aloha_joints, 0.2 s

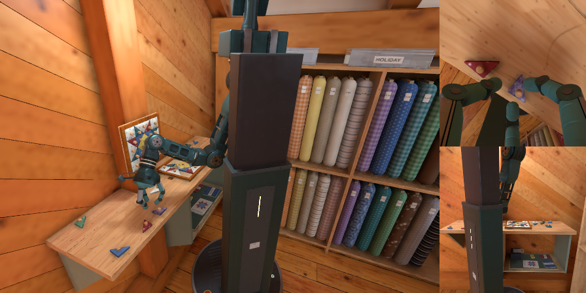R joints -96 15 105 31 -91 136, -23 411 72, -2 3 -100, 85 -53 -4, 34, tips 0 -26 153, 22 13 152, -22 13 152. Torso joints 682. Base. Camera -746 324 635, 87 -25 -42, -27 -96 1
[-1.675, 0.269, 1.835, 0.548, -1.585, 2.381, 0.23, 0.000, -0.026, 0.153, 0.022, 0.013, 0.152, -0.022, 0.013, 0.152, 0.682, 0.000, 0.000, 0.000]

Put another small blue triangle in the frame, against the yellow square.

[-1.767, 0.399, 1.625, 0.548, -1.522, 2.346, 0.23, 0.000, -0.026, 0.153, 0.022, 0.013, 0.152, -0.022, 0.013, 0.152, 0.682, 0.000, 0.000, 0.000]
